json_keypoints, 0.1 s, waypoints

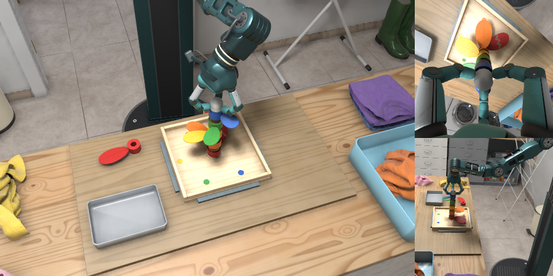R 615 70 231, -1 0 -100, -17 99 1, 33, tips 0 -25 136, 22 12 136, -21 12 136. Camera 1278 -95 966, -61 13 -78, 18 98 3
{"arm": {"points": [615.8, 69.2, 351.4, 619.5, 43.4, 231.2, 610.6, 95.9, 231.5], "thumb": [0.0, -25.2, 135.9], "index": [21.5, 12.4, 136.4], "middle": [-21.3, 12.3, 135.6]}}

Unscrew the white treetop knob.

{"arm": {"points": [615.5, 69.5, 352.1, 607.8, 43.4, 232.1, 622.9, 95.5, 232.1], "thumb": [0.0, -25.1, 135.9], "index": [21.7, 12.4, 136.4], "middle": [-21.5, 12.4, 135.4]}}
